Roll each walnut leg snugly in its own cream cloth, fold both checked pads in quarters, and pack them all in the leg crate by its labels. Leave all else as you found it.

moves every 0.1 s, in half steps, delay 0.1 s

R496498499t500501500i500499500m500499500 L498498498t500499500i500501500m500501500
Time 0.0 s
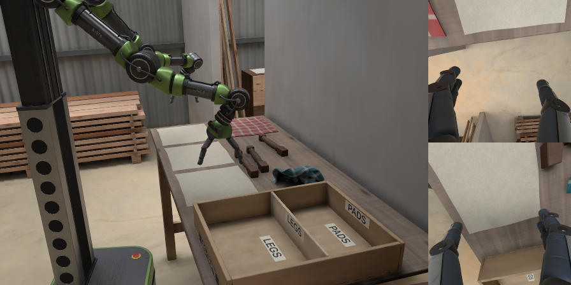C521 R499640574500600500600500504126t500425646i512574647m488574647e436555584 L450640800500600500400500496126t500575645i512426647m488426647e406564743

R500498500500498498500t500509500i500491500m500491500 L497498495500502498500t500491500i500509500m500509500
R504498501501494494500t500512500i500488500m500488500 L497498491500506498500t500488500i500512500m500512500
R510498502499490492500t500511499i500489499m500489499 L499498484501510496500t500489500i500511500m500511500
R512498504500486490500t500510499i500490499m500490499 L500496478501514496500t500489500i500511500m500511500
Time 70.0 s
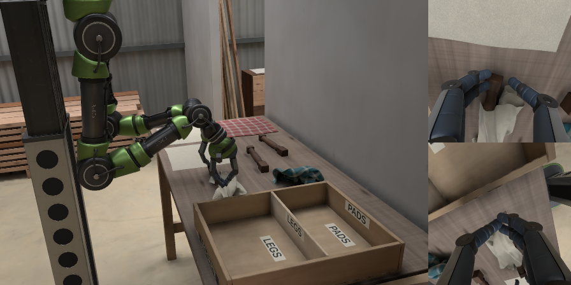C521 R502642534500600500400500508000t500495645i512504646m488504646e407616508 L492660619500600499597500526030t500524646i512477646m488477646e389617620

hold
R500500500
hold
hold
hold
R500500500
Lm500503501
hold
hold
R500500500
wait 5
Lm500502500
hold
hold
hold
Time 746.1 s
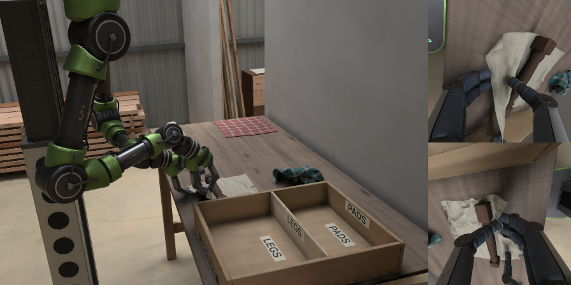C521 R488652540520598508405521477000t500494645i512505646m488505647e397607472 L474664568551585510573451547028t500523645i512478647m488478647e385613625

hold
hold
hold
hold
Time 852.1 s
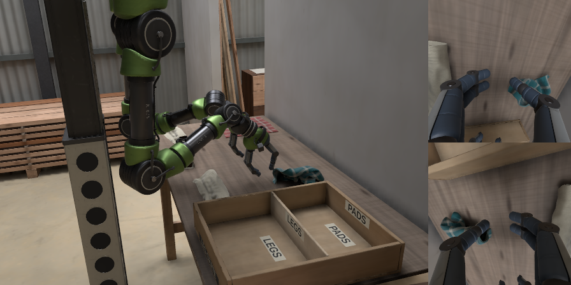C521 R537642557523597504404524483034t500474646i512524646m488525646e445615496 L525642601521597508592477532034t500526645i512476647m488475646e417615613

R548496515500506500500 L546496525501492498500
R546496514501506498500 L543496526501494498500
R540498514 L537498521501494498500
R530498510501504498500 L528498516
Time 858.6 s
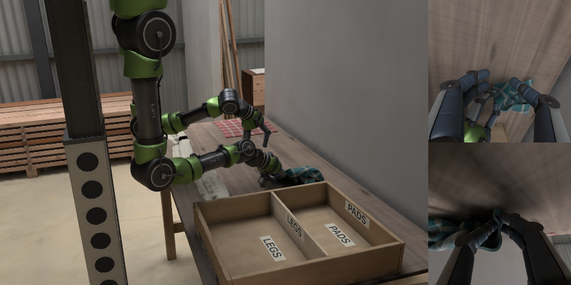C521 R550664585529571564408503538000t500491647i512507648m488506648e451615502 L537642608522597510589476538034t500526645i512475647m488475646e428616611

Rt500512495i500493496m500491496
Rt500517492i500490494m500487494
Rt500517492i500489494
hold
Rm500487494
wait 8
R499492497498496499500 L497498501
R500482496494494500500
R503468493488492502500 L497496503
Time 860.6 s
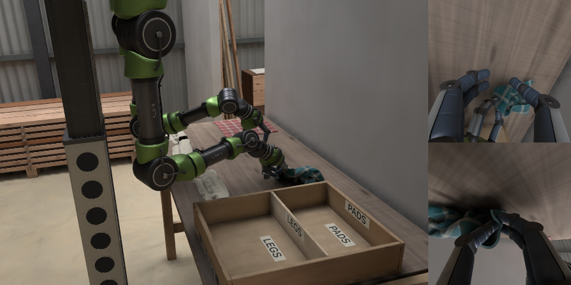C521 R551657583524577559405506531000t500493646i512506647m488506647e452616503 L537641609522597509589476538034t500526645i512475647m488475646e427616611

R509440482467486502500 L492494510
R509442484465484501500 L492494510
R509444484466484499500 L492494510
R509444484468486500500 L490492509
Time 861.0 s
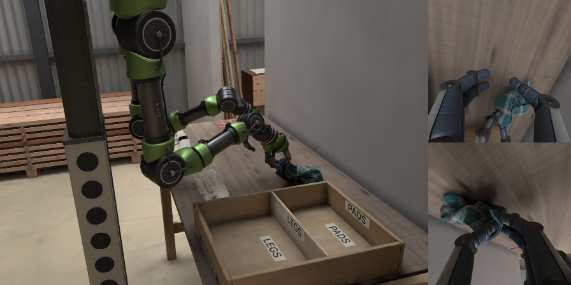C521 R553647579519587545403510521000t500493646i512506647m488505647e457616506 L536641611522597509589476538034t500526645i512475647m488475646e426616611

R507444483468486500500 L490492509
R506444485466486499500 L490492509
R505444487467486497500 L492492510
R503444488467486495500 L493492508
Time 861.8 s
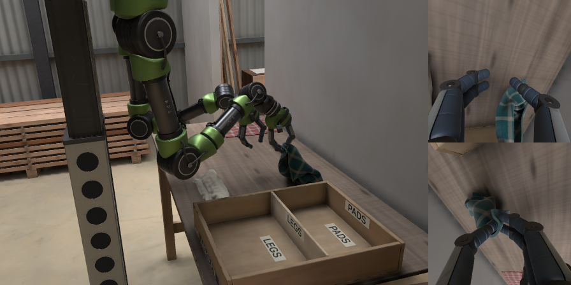C521 R555629574519598512402519500000t500493646i512506647m488505647e468614516 L533638614522597509589476538034t500526645i512475647m488475646e424616611

R499446491469488492500 L494492508
R499450493473488491500 L494492508
R498458495477490493500 L495492507
R500466496483492495500
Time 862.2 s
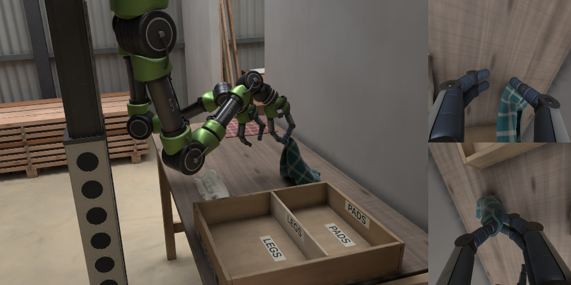C521 R556620572523597496403523490000t500493646i512506647m488505647e471613520 L533637615522597509589476538034t500526645i512475647m488475646e424616611

R497476497486494497500 L497494501
R499486497
hold
hold
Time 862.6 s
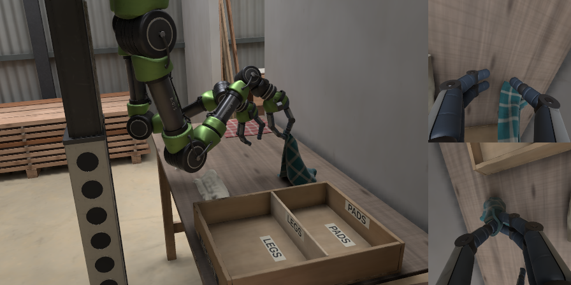C521 R556617572525596490404524485000t500493646i512506647m488505647e472612523 L533636616522597509589476538034t500526645i512475647m488475646e424616611

hold
L498500499
R498496499
R498490499e500492500 Le497492501
R498484499e500484500 L498500499e496484500
R498476499e500476500 Le493476501
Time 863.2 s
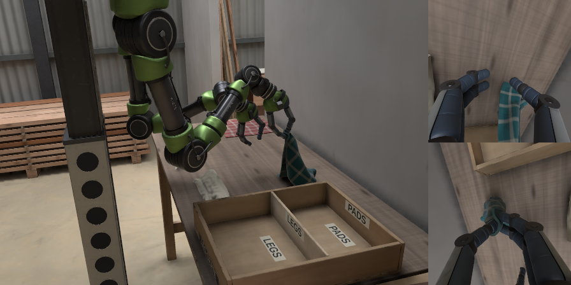C521 R556616572525596490404524485000t500493646i512506647m488505647e473612523 L533636616522597509589476538034t500526645i512475647m488475646e424615611

R497470497e500472500 Le491470501
R497464497e500466500 Le488464502
R496458498e500460500 Le488458502
R498454499e500454500 L498500499e488454502
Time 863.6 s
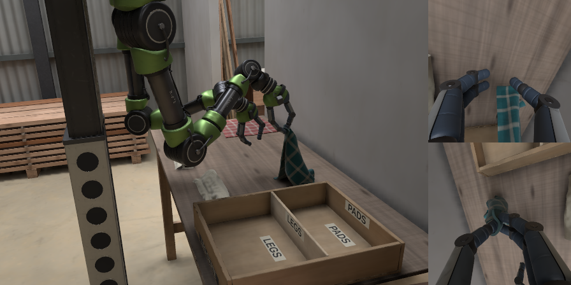C521 R556611572525596490404524485000t500493646i512506647m488505647e473607523 L533637616522597509589476538034t500526645i512475647m488475646e422611612

R498450499e500450500 Le488450502
R498446499e502448501 Le488448502
R498444499e502446501 Le491446501
R498444499e502446501 Le491446501
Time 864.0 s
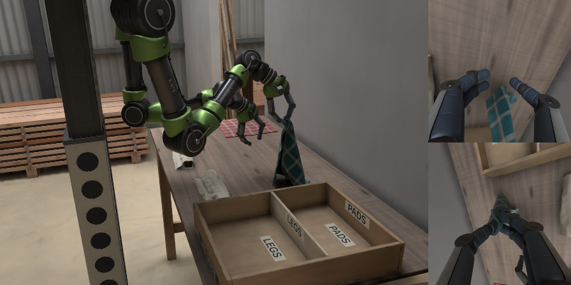C521 R556602572525596490404524485000t500493646i512506647m488505647e473599523 L533637616522597510589476538034t500526645i512475647m488475646e420603612

R498444499e502446501 Le494446500
R498444499e502446501 Le496446500
R498446499e500446500 Le497446501
R498450499e498448499 L498498499e498448499
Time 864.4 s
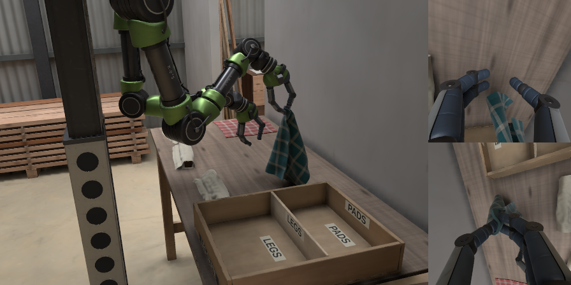C521 R556593572525596490404524485000t500493646i512506647m488505647e473590523 L533637616522597510589476538034t500526645i512475647m488475646e419594612

R498456499e498452499 Le500452500
R497460497e500460500 Le500458500
R497466497e500466500 Le500466500
R499470497e500472500 Le502474501
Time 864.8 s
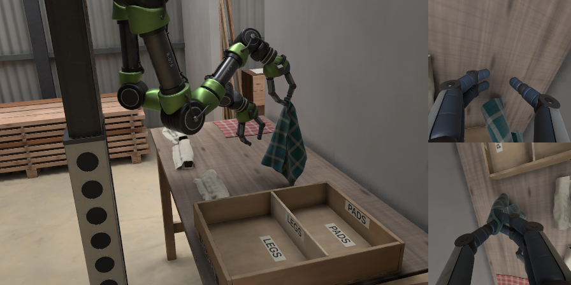C521 R556586572525596490404524485000t500493646i512506647m488505647e473582523 L533637616522597510589476538034t500526645i512475647m488475646e419585612

R498478499e502480501 L499496497
R498486499e502488501
hold
hold
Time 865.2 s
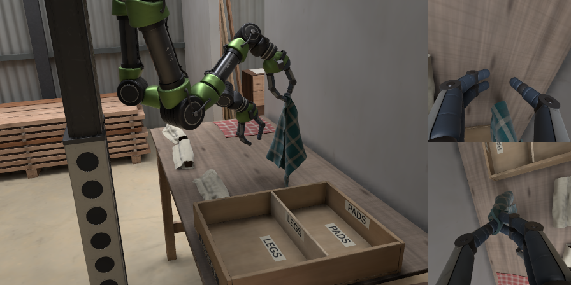C521 R556583572525596490404524485000t500493646i512506647m488505647e473578523 L533637616522597509589476538034t500526645i512475647m488475646e419582612

hold
hold
hold
hold
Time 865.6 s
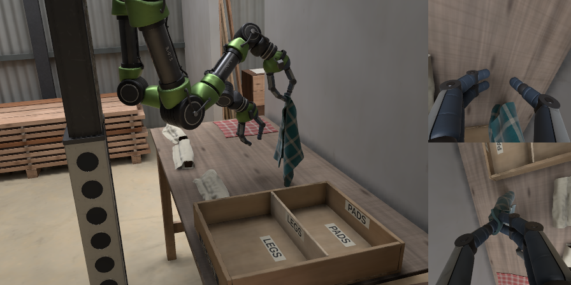C521 R556583572525596490404524485000t500493646i512506647m488505647e473578523 L533636616522597509589476538034t500526645i512475647m488475646e419581612

hold
hold
hold
hold
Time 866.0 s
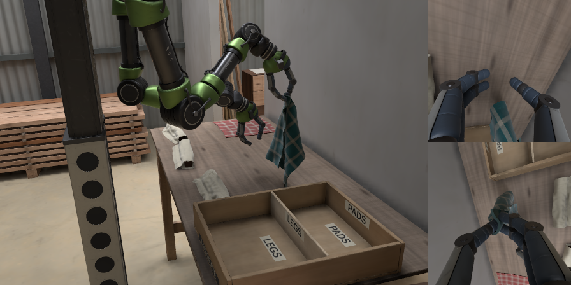C521 R556583572525596490404524485000t500493646i512506647m488505647e473578523 L533636616522597509589476538034t500526645i512475647m488475646e419581612

hold
hold
hold
hold
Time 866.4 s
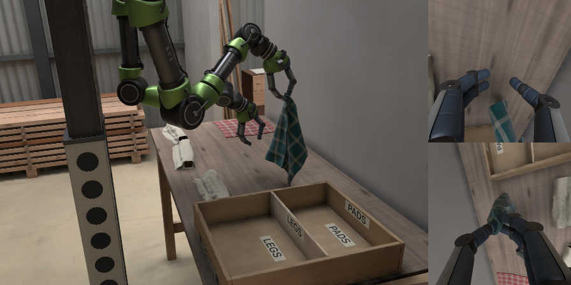C521 R556583572525596490404524485000t500493646i512506647m488505647e473578523 L533636616522597509589476538034t500526645i512475647m488475646e419581612

hold
hold
hold
hold
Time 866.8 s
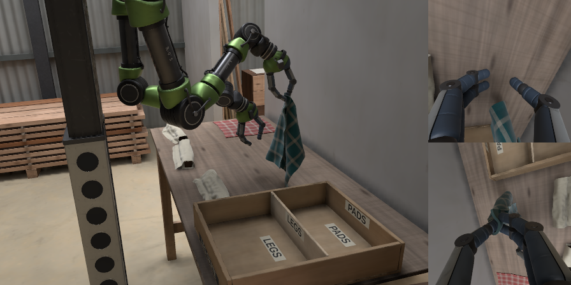C521 R556583572525596490404524485000t500493646i512506647m488505647e473578523 L533636616522597509589476538034t500526645i512475647m488475646e419581612

hold
hold
hold
hold
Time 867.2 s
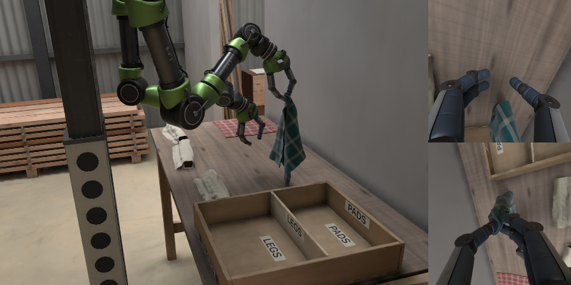C521 R556583572525596490404524485000t500493646i512506647m488505647e473578523 L533636616522597509589476538034t500526645i512475647m488475646e419581612

hold
hold
hold
hold
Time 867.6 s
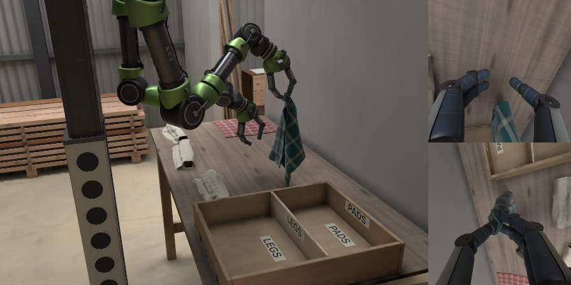C521 R556583572525596490404524485000t500493646i512506647m488505647e473578523 L533636616522597509589476538034t500526645i512475647m488475646e419581612

hold
hold
hold
hold
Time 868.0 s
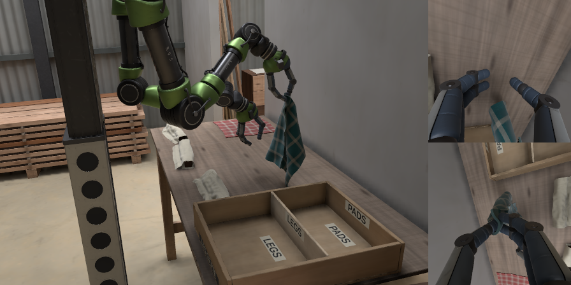C521 R556583572525596490404524485000t500493646i512506647m488505647e473578523 L533636616522597509589476538034t500526645i512475647m488475646e419581612

hold
hold
hold
hold
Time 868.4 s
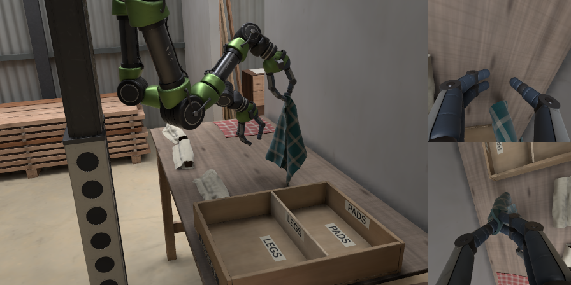C521 R556583572525596490404524485000t500493646i512506647m488505647e473578523 L533636616522597509589476538034t500526645i512475647m488475646e419581612

hold
hold
hold
hold
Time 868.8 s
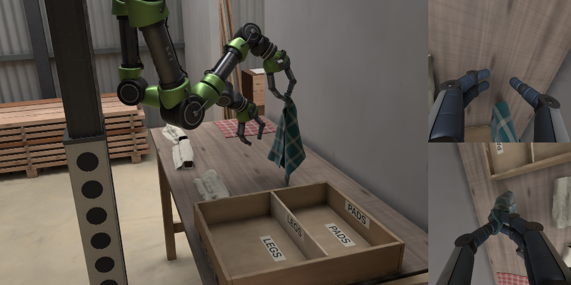C521 R556583572525596490404524485000t500493646i512506647m488505647e473578523 L533636616522597509589476538034t500526645i512475647m488475646e419581612

hold
hold
hold
hold
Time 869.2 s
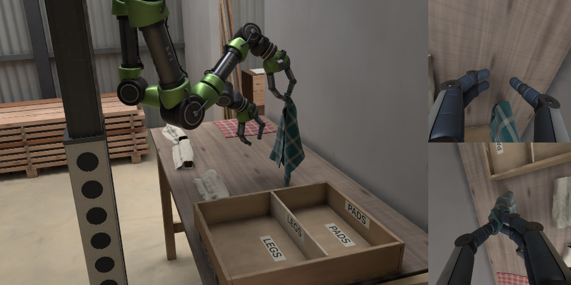C521 R556583572525596490404524485000t500493646i512506647m488505647e473578523 L533636616522597509589476538034t500526645i512475647m488475646e419581612

hold
hold
hold
hold
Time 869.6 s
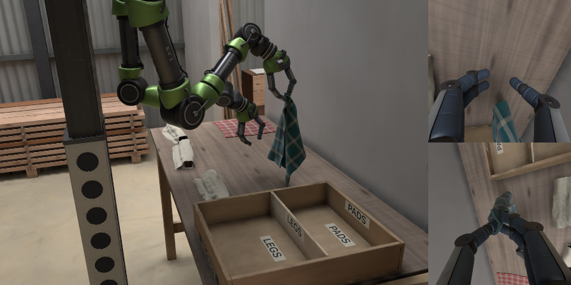C521 R556583572525596490404524485000t500493646i512506647m488505647e473578523 L533636616522597509589476538034t500526645i512475647m488475646e419581612

hold
hold
hold
hold
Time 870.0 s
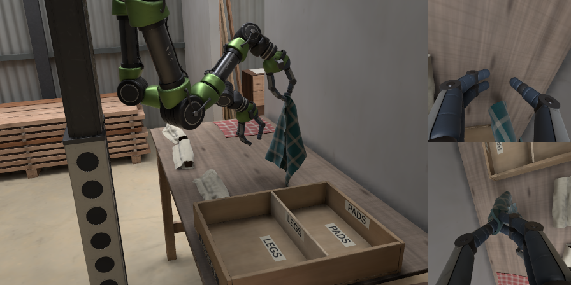C521 R556583572525596490404524485000t500493646i512506647m488505647e473578523 L533636616522597509589476538034t500526645i512475647m488475646e419581612

hold
hold
hold
hold
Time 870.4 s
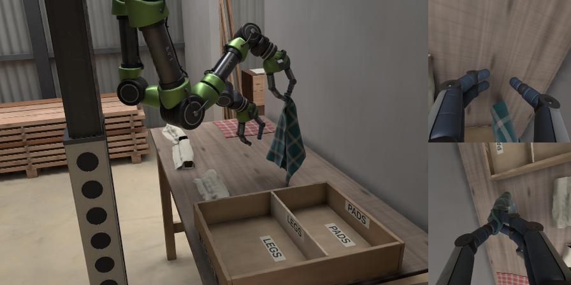C521 R556583572525596490404524485000t500493646i512506647m488505647e473578523 L533636616522597509589476538034t500526645i512475647m488475646e419581612

hold
hold
hold
hold
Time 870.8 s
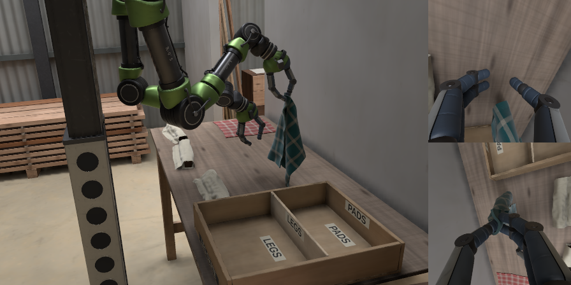C521 R556583572525596490404524485000t500493646i512506647m488505647e473578523 L533636616522597509589476538034t500526645i512475647m488475646e419581612

hold
hold
hold
Lt500501500i500499500m500499500
R496498498498500499500 L501498498498500499500t500503500i500497500m500497500
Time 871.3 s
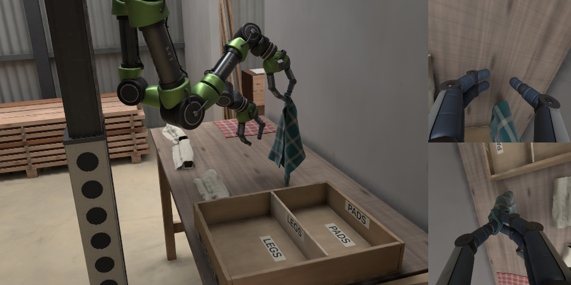C521 R556583572525596490404524485000t500493646i512506647m488505647e473578523 L533636616522597509589476538034t500526645i512475647m488475646e419581612

R495496496496500498500 L502498496496500498500
R495496496492500499500 L504498495493500497500
R493494495490498498500 L507498494489502495500
R492492494486498498500 L509498493484502496500
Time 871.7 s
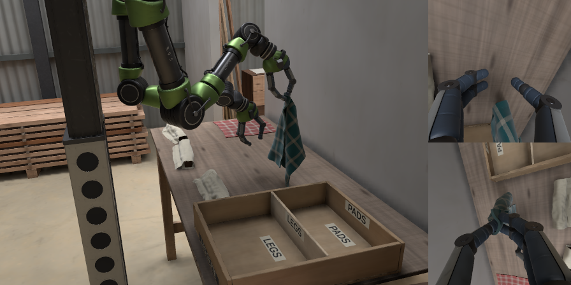C521 R556582571526596488404524484000t500493646i512506647m488505647e472578523 L533636615522597508589476538039t500529645i512472647m488473646e419581612

R490492492482498497500 L513500490483502495500
R489492489480498496500 L513500488481502494500
R489492489480498496500 L513500488481504494500
R489492489480498496500 L513498488479504494500
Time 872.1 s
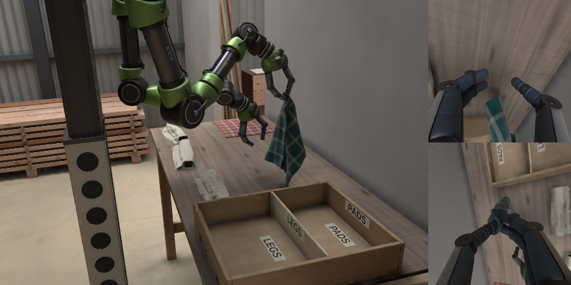C521 R555581570527594479405523481000t500493646i512506647m488505647e472578524 L535636614525597498589478539040t500529645i512472647m488472646e419582611

R489490489480498496500 L514498486479504494500
R489492489480498496500 L516498487479502494500
R489492491479498498500 L516498487479502494500
R489492489477500497500 L515500489479502494500
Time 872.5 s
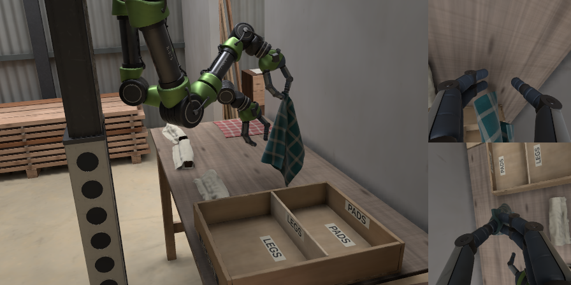C521 R553580568530590469405523477000t500493646i512506647m488505647e472578525 L538636611528595486589479540040t500529645i512472647m488472646e420582611

R489492489477500497500 L513500488479504494500
R489492489480498496500 L513500488481504494500
R489492489480498496500 L516498487479504494500
R487492488480498496500 L516498487479502494500
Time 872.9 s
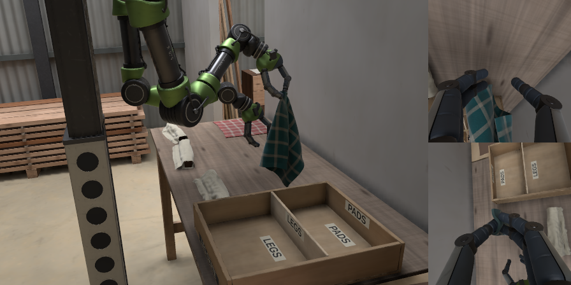C521 R552579567531585458406521474000t500493646i512506647m488505647e471578526 L541637609531591474589481541040t500529645i512472647m488472646e422582611

R487492488480498496500 L516498487479502494500
R489494491482498497500 L514500486480502496500
R492496493484500498500 L513498488480504496500
R493500495488500497500 L513498490483502495500
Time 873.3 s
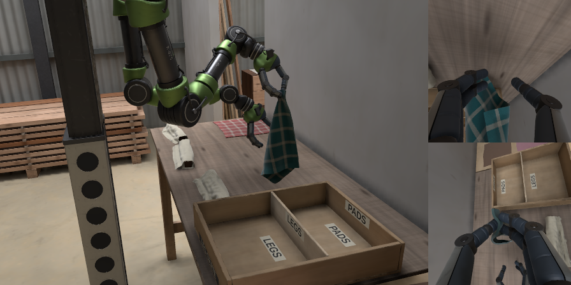C521 R550578565534579449407520470000t500493646i512506647m488505647e470578526 L544636607533587463589483542040t500529645i512472647m488472646e424582611

R493500497 L512498492485502494500
R493500497494500498500 L507498492489502495500
L505500493493502497500
R495500496496502498500
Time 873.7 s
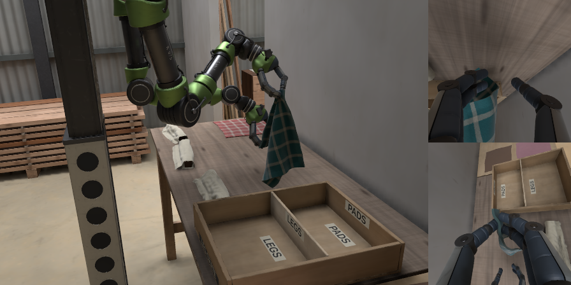C521 R549578564535576445407520469000t500493646i512506647m488505647e470578526 L546636606535582454590485542040t500529645i512472647m488472646e426582611

L499500497498500499500
R498500499
hold
hold
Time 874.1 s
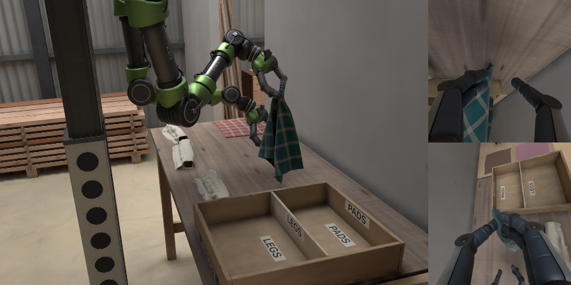C521 R549578564534575443407520469000t500493646i512506647m488505647e469578527 L547636605535581453590485542040t500529645i512472647m488472646e426582611

L499498497
hold
hold
hold
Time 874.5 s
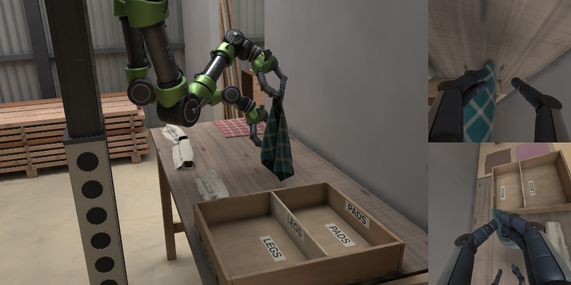C521 R549578564534575443407520470000t500493646i512506647m488505647e470578527 L547636605535581453590485542040t500529645i512472647m488472646e426582611

L498498499
hold
hold
hold
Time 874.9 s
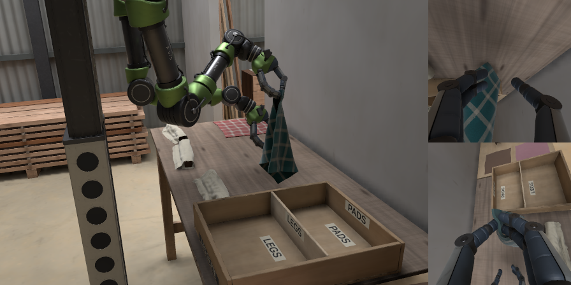C521 R549578564534575443407520470000t500493646i512506647m488505647e470578527 L547636605535581453590485542040t500529645i512472647m488472646e426582611

hold
hold
hold
hold
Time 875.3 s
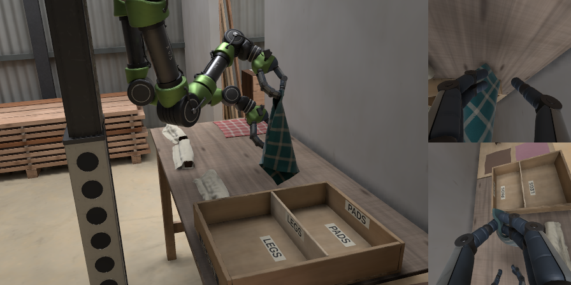C521 R549578564534575443407520470000t500493646i512506647m488505647e470578527 L547636605535581453590485542040t500529645i512472647m488472646e426582611

hold
hold
hold
hold
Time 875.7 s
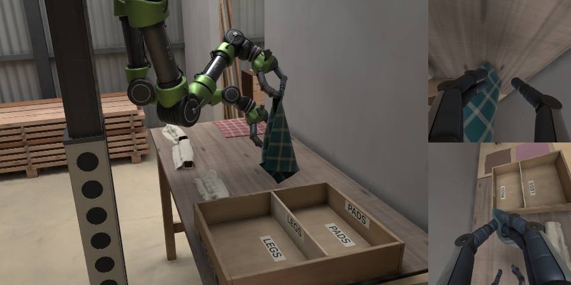C521 R549578564534575443407520470000t500493646i512506647m488505647e470578527 L547636605535581453590485542040t500529645i512472647m488472646e426582611

hold
hold
hold
hold
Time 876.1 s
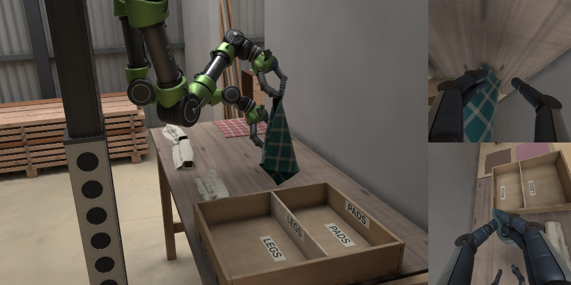C521 R549578564534575443407520470000t500493646i512506647m488505647e470578527 L547636605535581453590485542040t500529645i512472647m488472646e426582611

hold
hold
hold
hold
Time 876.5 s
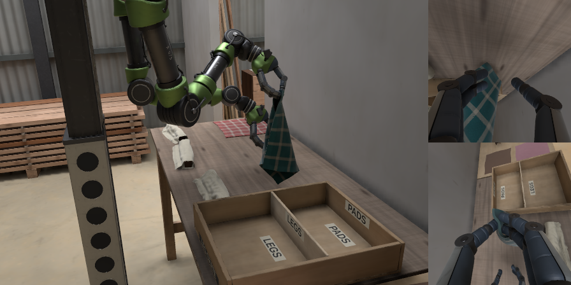C521 R549578564534575443407520470000t500493646i512506647m488505647e470578527 L547636605535581453590485542040t500529645i512472647m488472646e426582611

hold
hold
hold
hold
